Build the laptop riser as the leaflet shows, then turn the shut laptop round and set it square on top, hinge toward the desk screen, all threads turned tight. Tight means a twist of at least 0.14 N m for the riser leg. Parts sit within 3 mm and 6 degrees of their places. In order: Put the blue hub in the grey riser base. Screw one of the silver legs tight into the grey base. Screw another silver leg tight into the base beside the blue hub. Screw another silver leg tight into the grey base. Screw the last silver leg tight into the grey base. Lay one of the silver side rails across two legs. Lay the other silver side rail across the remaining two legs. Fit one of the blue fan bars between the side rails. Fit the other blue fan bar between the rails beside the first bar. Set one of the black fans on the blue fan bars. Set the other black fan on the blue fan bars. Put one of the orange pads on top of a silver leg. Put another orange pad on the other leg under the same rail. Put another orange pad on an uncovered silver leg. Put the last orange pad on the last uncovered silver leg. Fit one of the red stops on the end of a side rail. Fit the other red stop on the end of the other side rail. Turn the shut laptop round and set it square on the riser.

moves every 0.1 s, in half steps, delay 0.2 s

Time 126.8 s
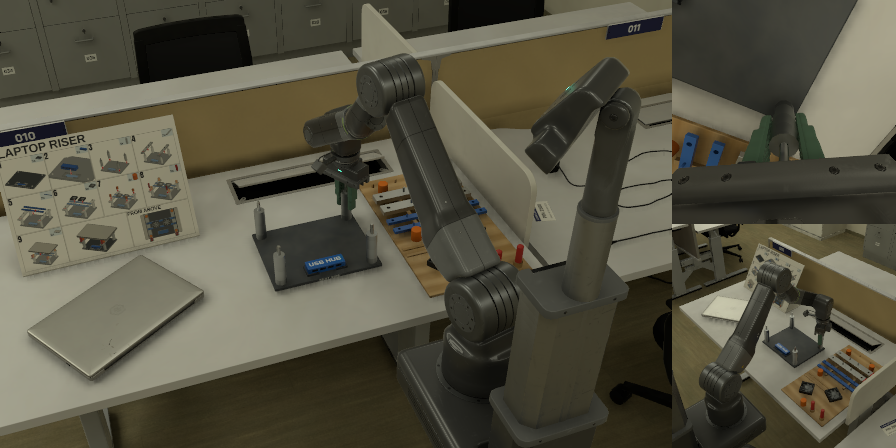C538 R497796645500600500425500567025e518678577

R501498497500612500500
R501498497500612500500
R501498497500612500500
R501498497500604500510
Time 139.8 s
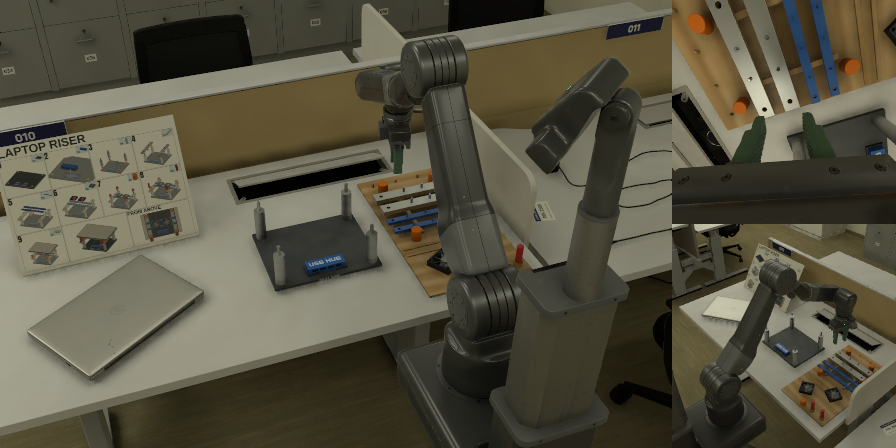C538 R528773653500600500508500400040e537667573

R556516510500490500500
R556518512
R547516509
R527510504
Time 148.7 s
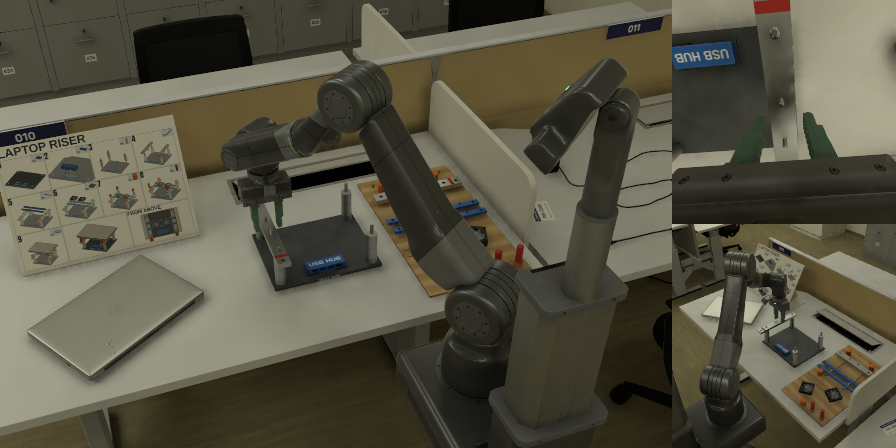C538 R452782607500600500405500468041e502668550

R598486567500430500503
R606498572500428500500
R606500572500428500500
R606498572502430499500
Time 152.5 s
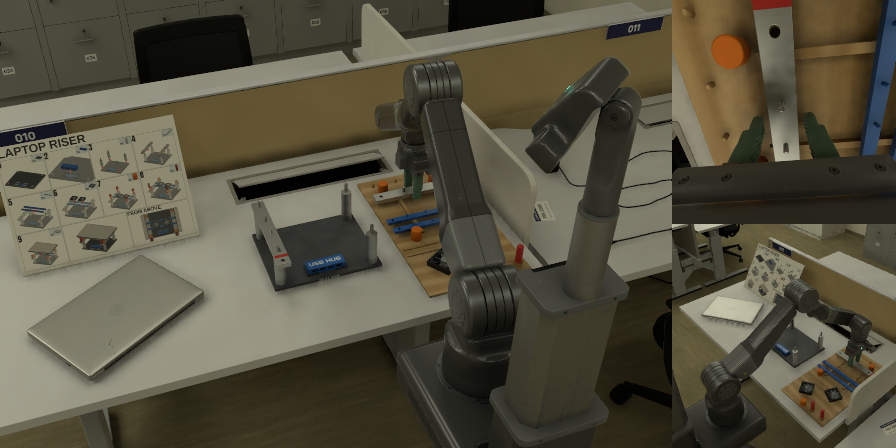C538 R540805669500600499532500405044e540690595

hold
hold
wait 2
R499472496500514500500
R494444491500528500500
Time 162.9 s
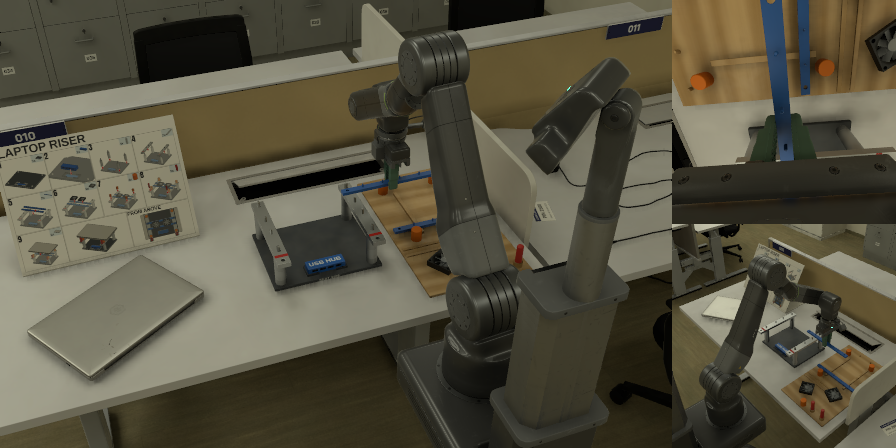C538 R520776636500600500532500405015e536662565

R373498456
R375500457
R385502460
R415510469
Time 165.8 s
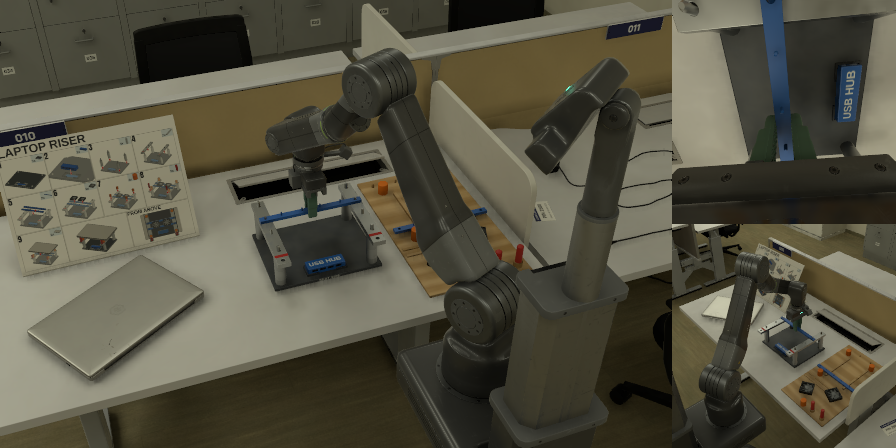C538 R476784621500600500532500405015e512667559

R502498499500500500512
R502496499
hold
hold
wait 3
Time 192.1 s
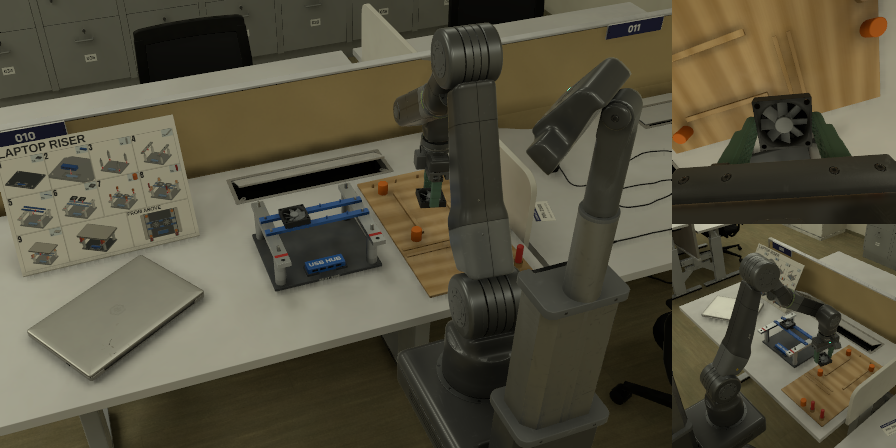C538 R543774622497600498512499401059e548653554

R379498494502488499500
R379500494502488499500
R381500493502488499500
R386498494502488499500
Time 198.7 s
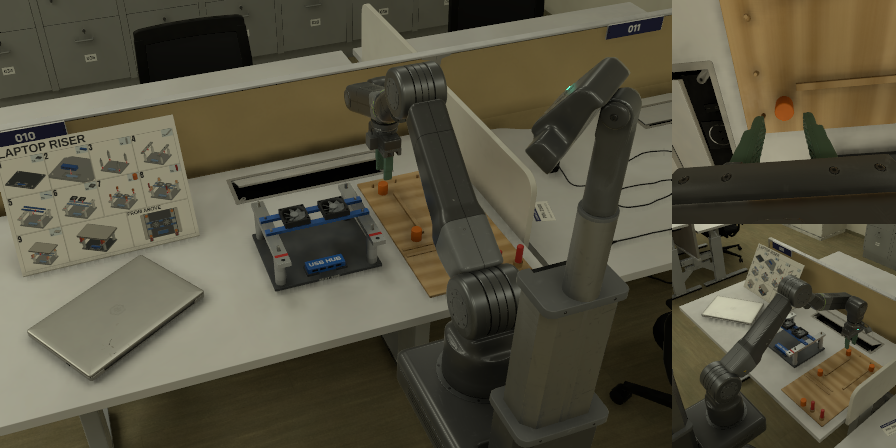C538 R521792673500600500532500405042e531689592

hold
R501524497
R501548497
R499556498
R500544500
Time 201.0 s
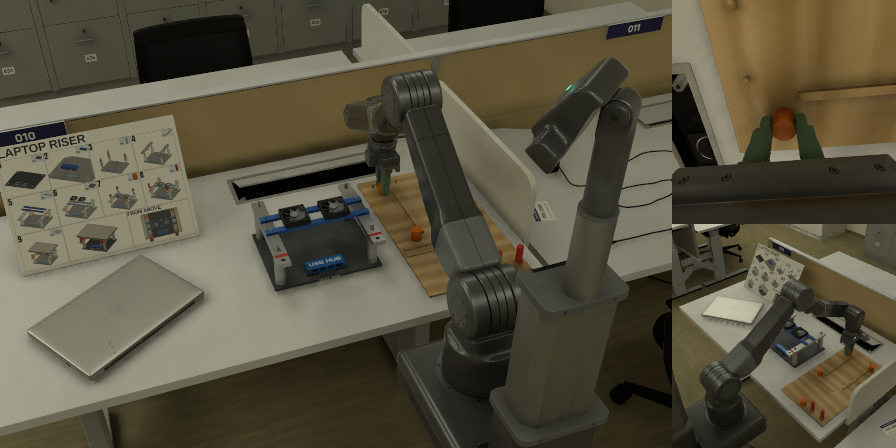C538 R521804673500600500532500405025e530695596

R467420477
R442414463
R426412454
R420416450
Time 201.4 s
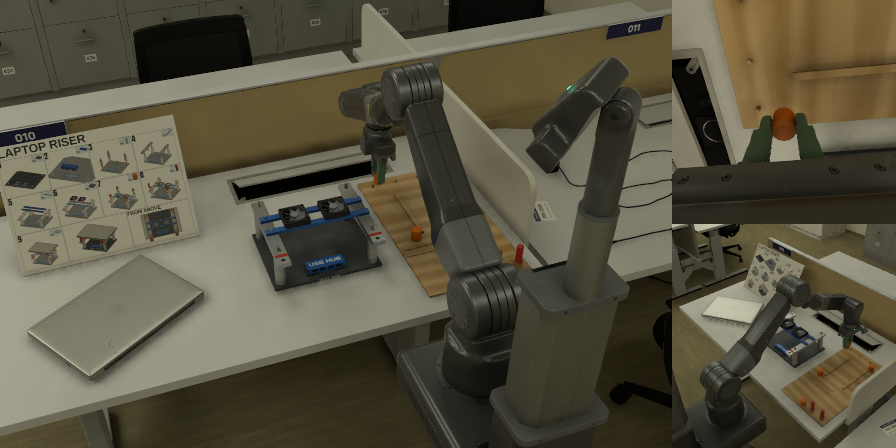C538 R518794671500600500532500405025e529689591

R412428447
R406444443
R400466439
R396484438
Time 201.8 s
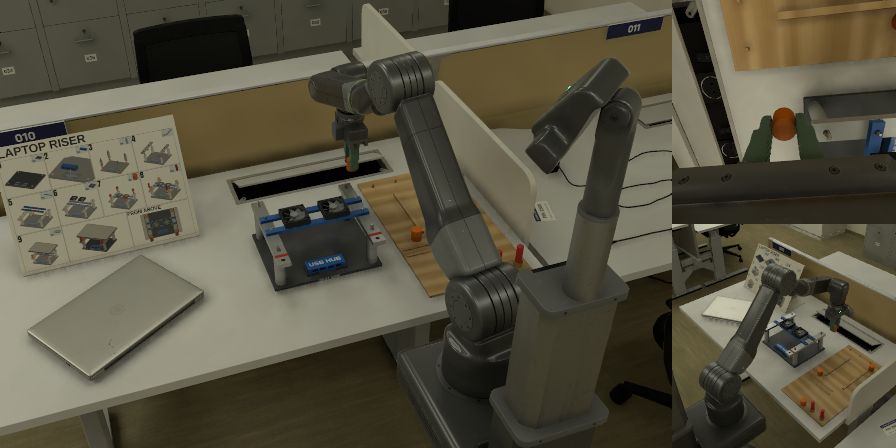C538 R498776659500600500532500405025e523678580

R395494436
R394498434
R394498434
R394498434
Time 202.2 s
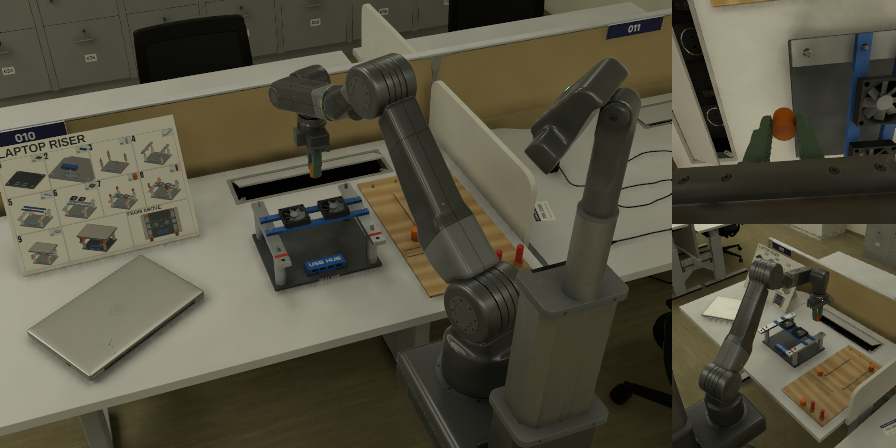C538 R475772646500600500532500405025e514675571

R398500437
R405502441
R431510456
R459516473
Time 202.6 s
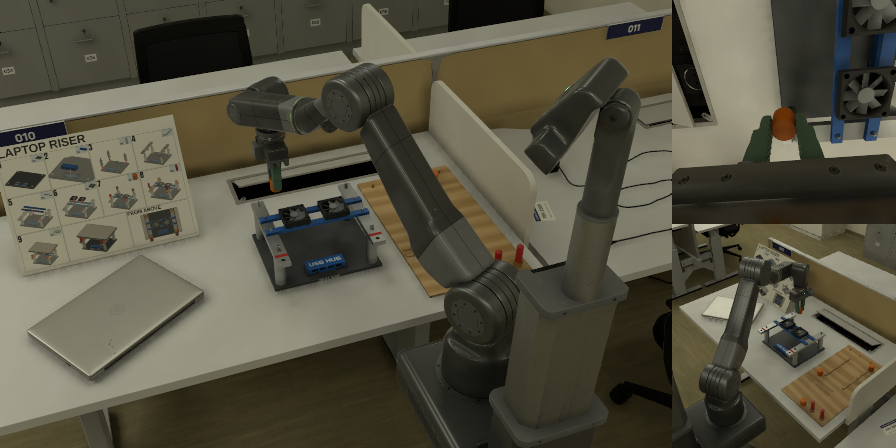C538 R453773632500600500532500405025e503677563

R485514489
hold
hold
hold
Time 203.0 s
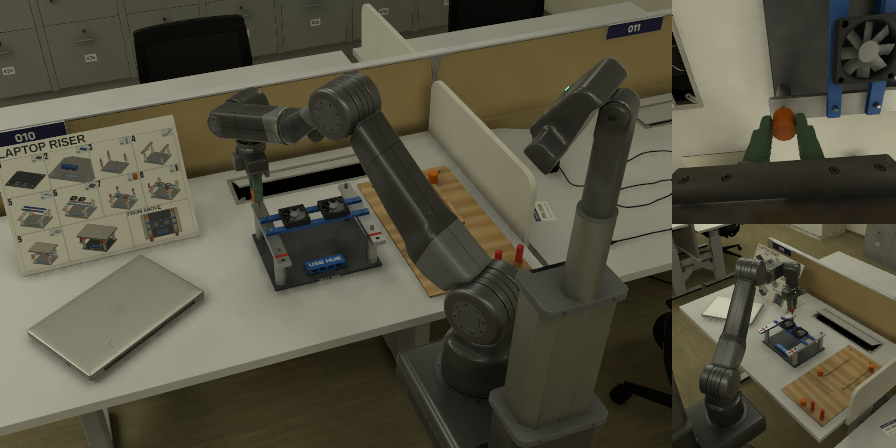C538 R444776627500600500532500405025e497679561

hold
hold
R504498500
hold
R504498499
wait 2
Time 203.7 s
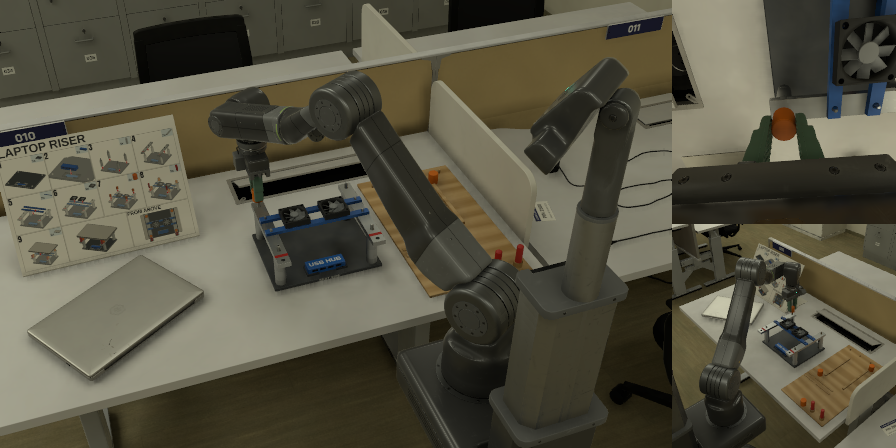C538 R445776628500600500532500405025e497679561

hold
R504500499
R504504499
R504506499
R502506499
R502506499
R502508499
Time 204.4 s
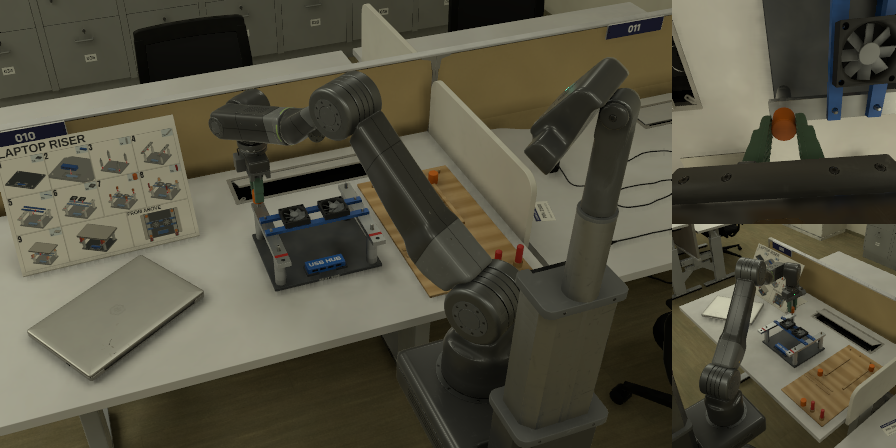C538 R445777627500600500532500405025e497679561

R502508499
R502508499
R504508499
R504506499
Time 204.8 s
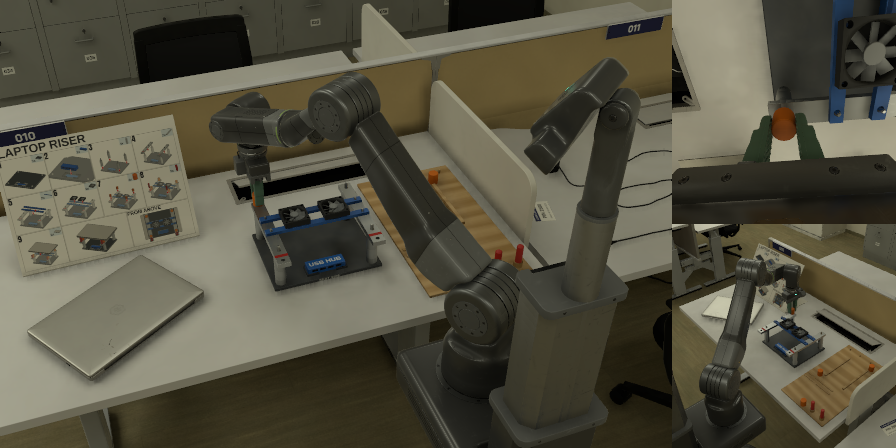C538 R445779628500600500532500405025e497680561

hold
R502500499
hold
hold
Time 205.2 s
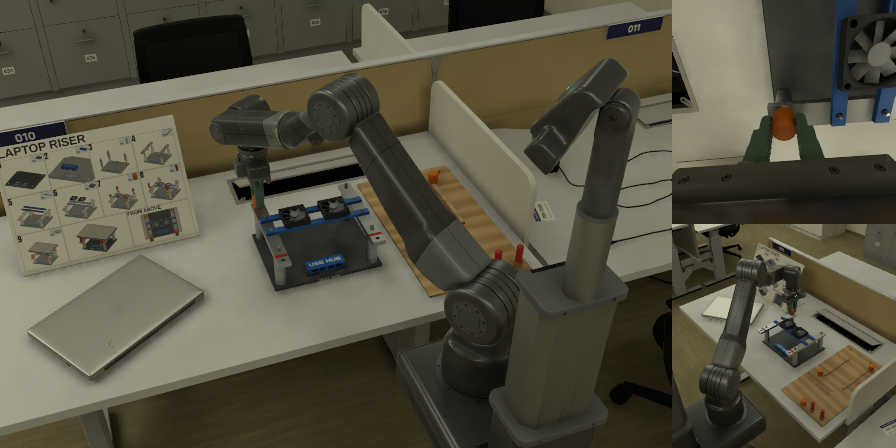C538 R445780628500600500532500405025e496681562

R504496499500500500512
hold
hold
R502496499
R502496499
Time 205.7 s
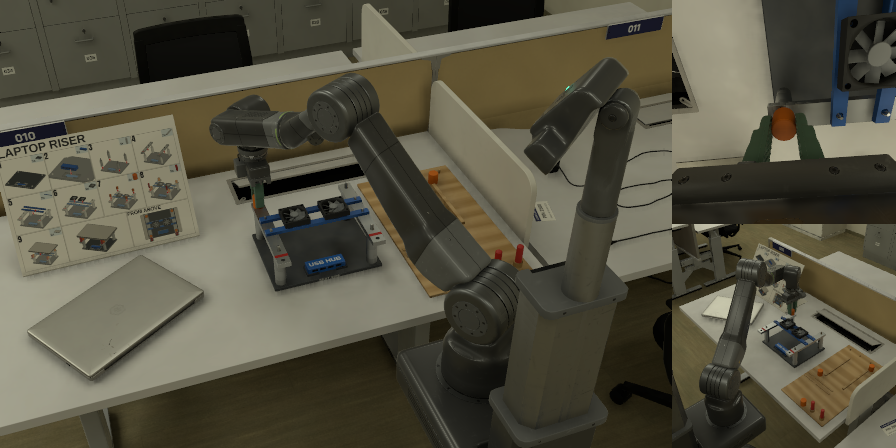C538 R445780628500600500532500405031e496681562

hold
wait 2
R504468499
R512440497
R551436497
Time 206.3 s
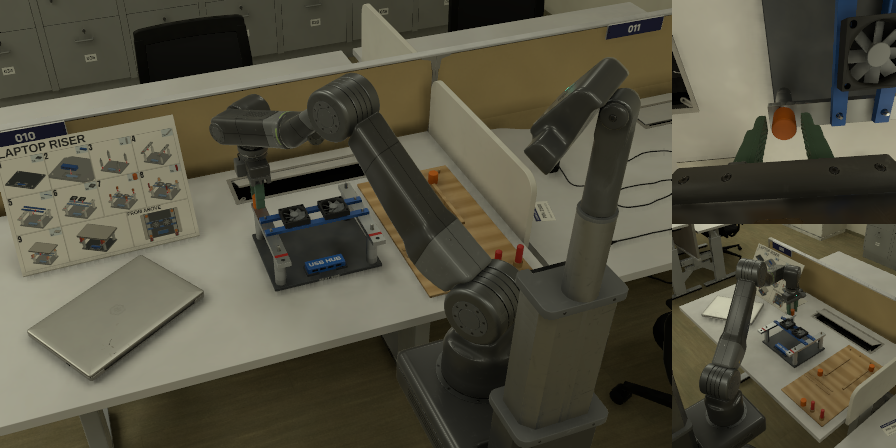C538 R445780628500600500532500405037e496681562

R595456495500500500503
R623476496
R633490494
R635498494
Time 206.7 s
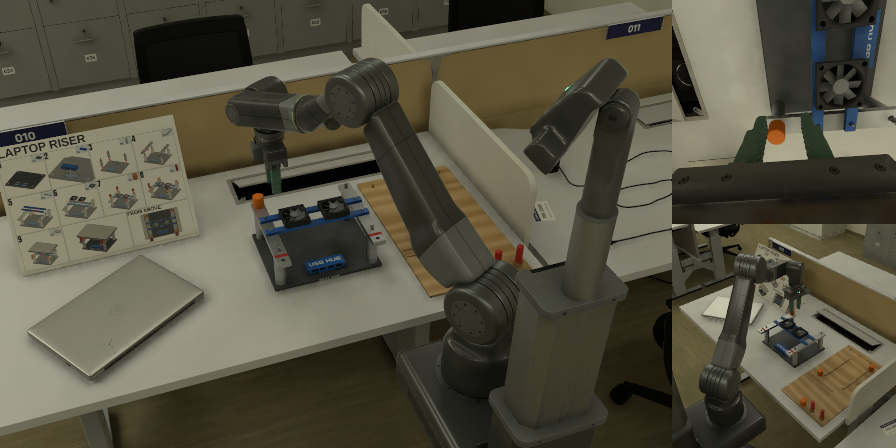C538 R455769627500600500532500405037e505672559

R635498494
R635498494
R633500494
R620506493
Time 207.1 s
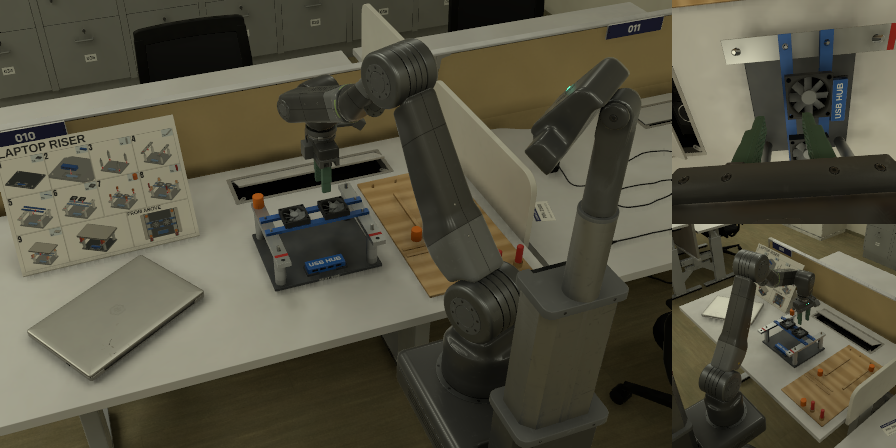C538 R487768626500600500532500405040e520661556

R603514494501500497503
R584524495
R568532497500500500500
R557538497
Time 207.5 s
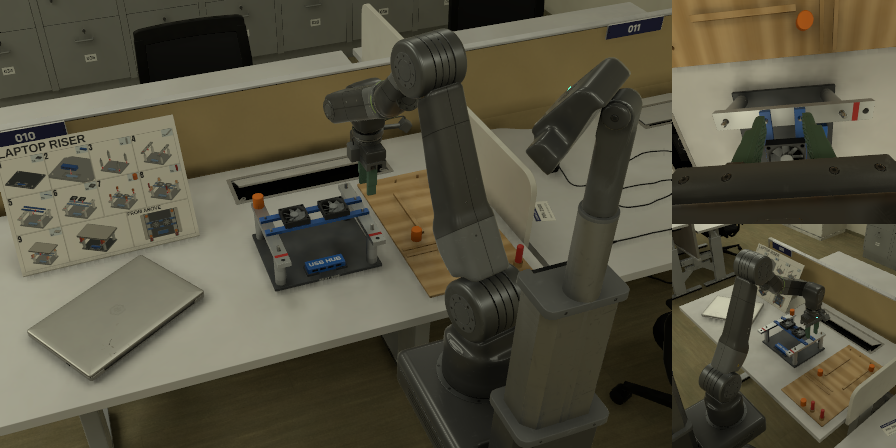C538 R511770625500600500532500405040e532656554

R554542496
R552542496
R552542496
R552544496
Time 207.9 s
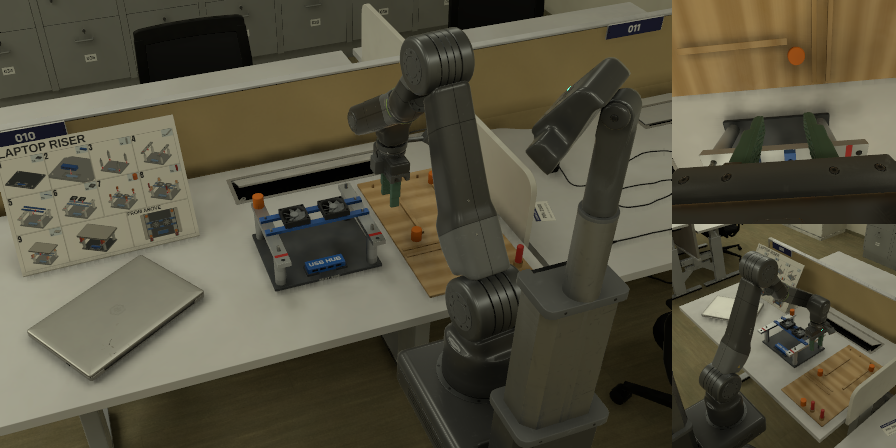C538 R524779625500600500532500405043e536657557

R552542496
R548538496
R540532497
R525520497
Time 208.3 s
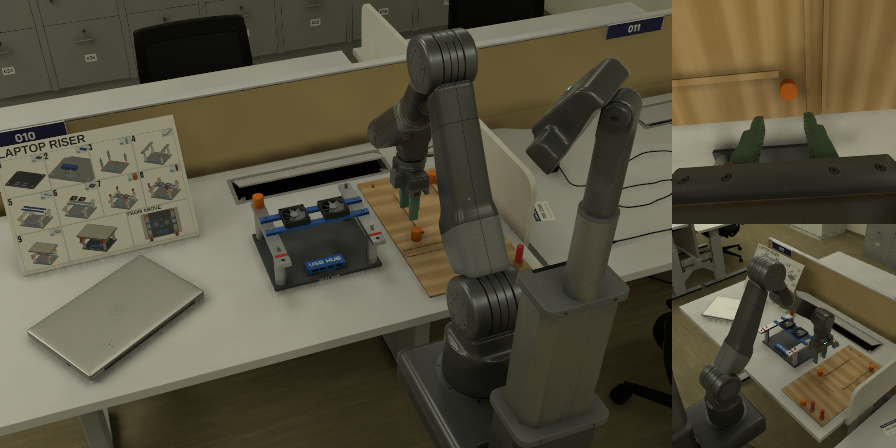C538 R534787625500600500532500405043e539660563

hold
hold
hold
hold
hold
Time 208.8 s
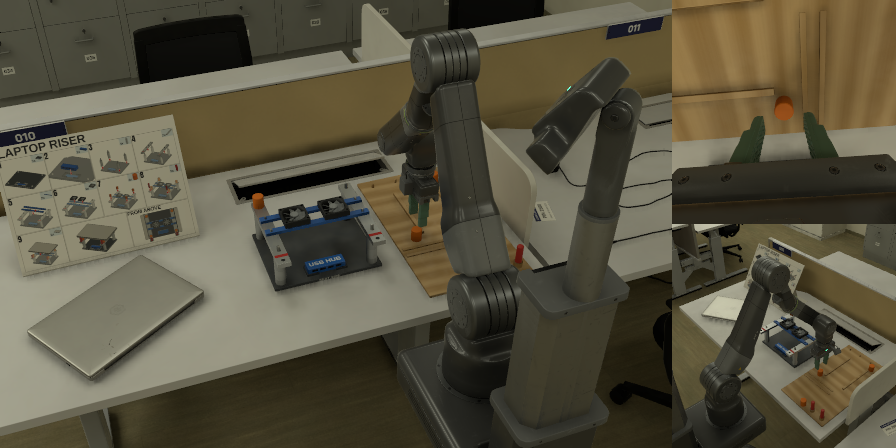C538 R539792624500600500532500405043e541661566

hold
R497498499
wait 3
R502524499
R501550497
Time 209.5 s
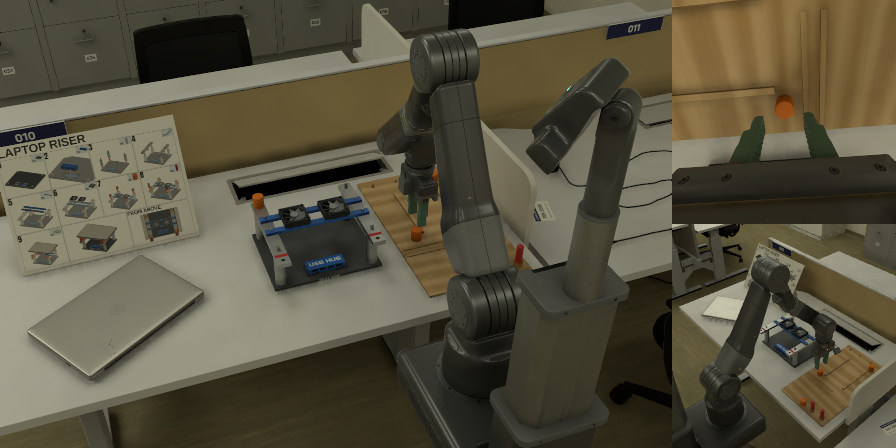C538 R539792624500600500532500405043e540661566

R501556497
R501546497
R501528497
R501512497500500500474
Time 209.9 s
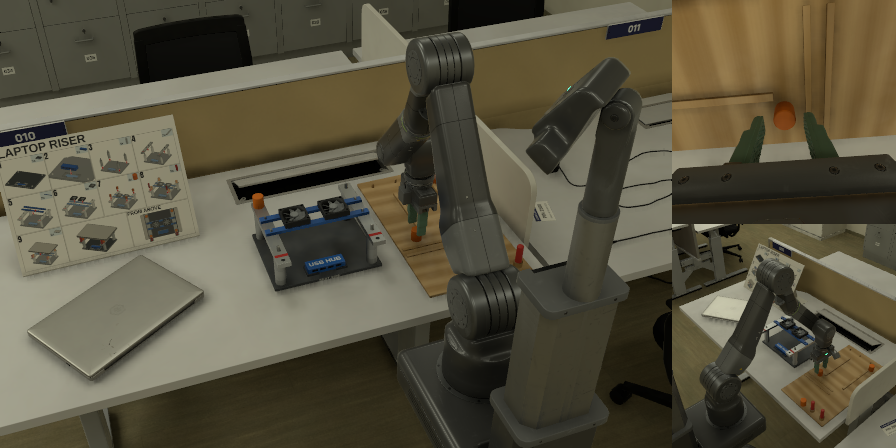C538 R539800624500600500532500405043e539665571

hold
R499500498
hold
hold
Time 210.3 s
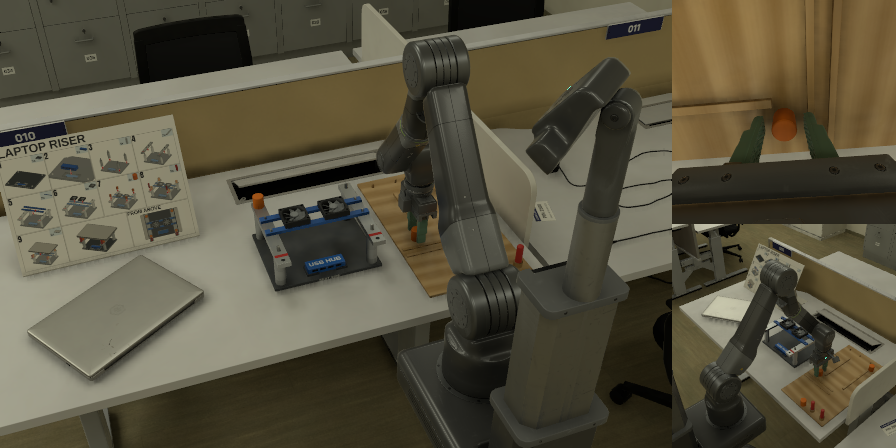C538 R539804624500600500532500405043e538668574

hold
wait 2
R499472496
R491444493
R464422480
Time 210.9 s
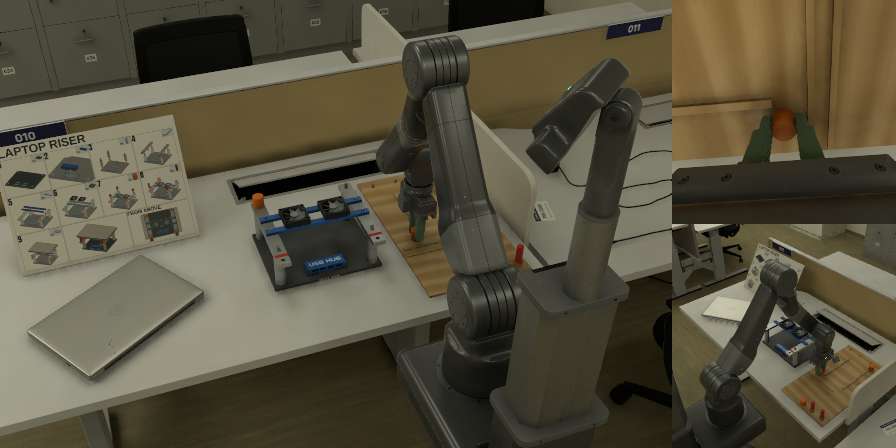C538 R539804624500600500532500405025e538668574

R438414469
R422412462
R417418460
R409430456
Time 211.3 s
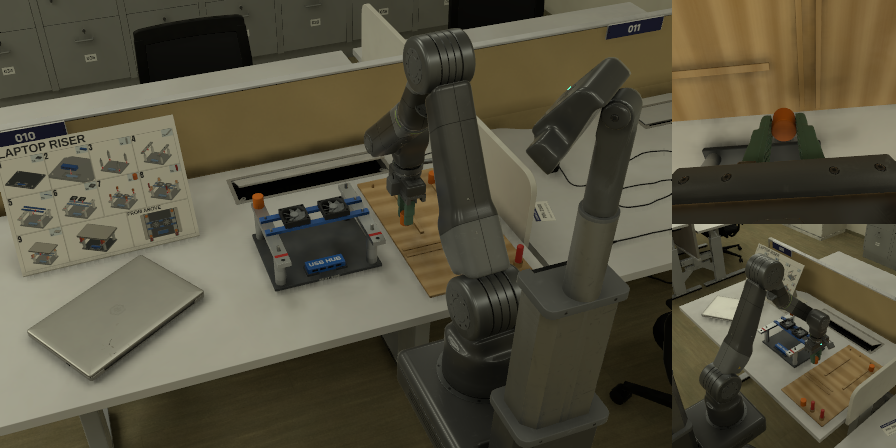C538 R530787620500600500532500405025e537659562

R401444451
R395466447
R391484447
R388496446
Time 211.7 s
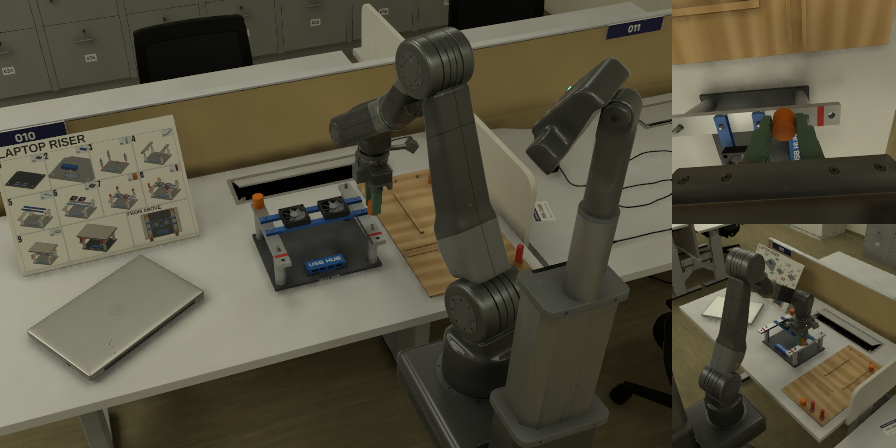C538 R509773610500600500532500405025e534653547

R388500446
R390500445
R389500447
R391500447
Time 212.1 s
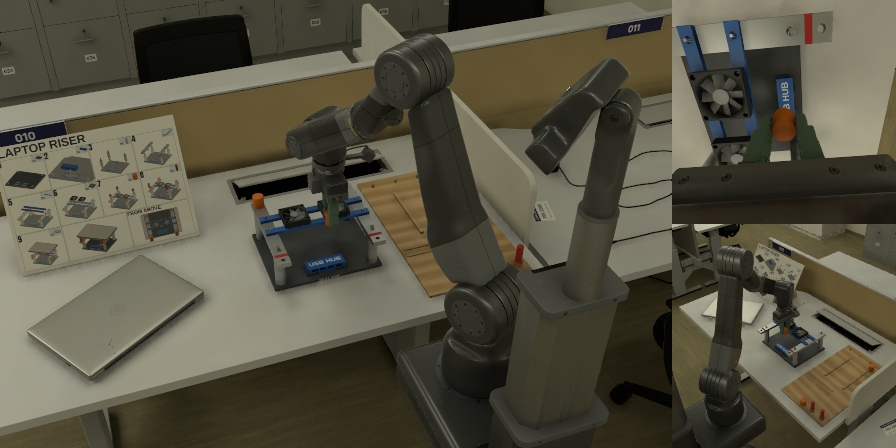C538 R485772598501600500532500405025e525653541

R398502450
R427512462
R457520478
R484514491
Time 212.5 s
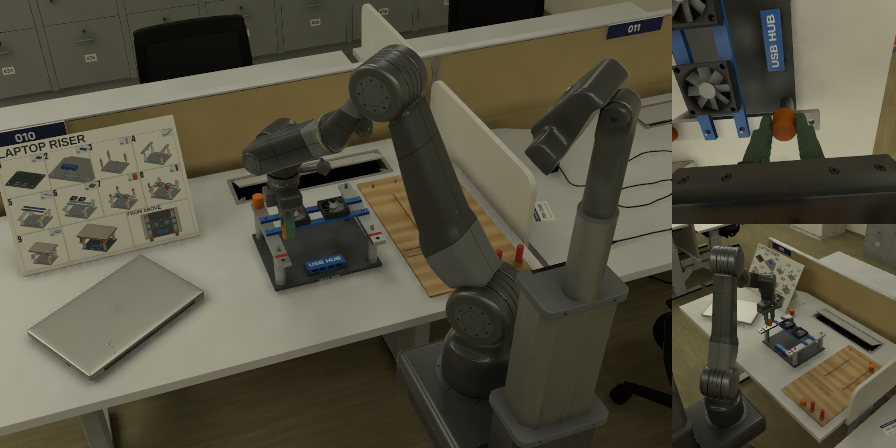C538 R462773588501600500532500405025e515656536

hold
hold
hold
hold
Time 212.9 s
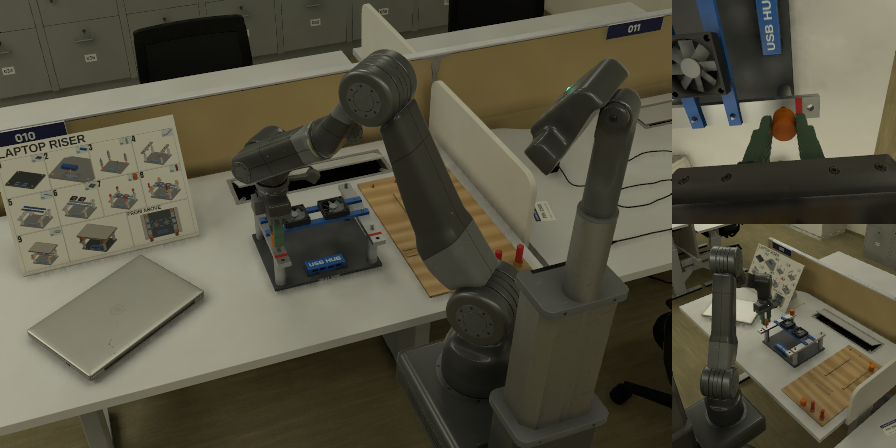C538 R459776586500600500532500405025e510658536

R504500500
hold
hold
R504498499
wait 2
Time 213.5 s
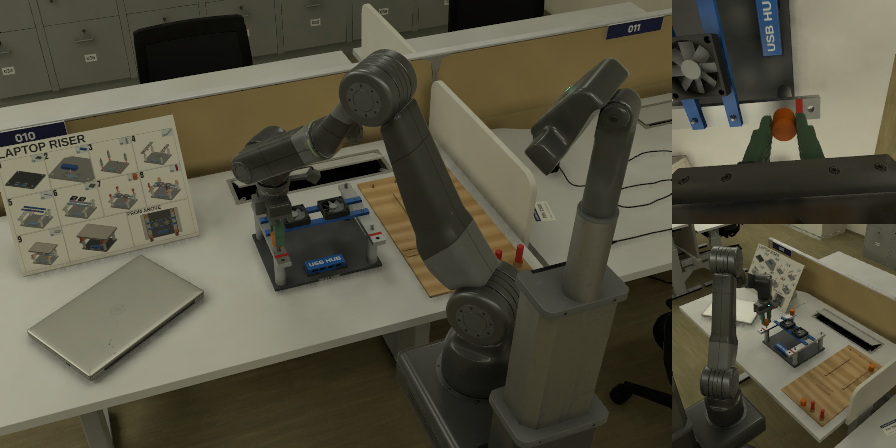C538 R459776586500600500532500405025e511658536

hold
R502502499
R502506499
R504508499
R504508499
R502508499
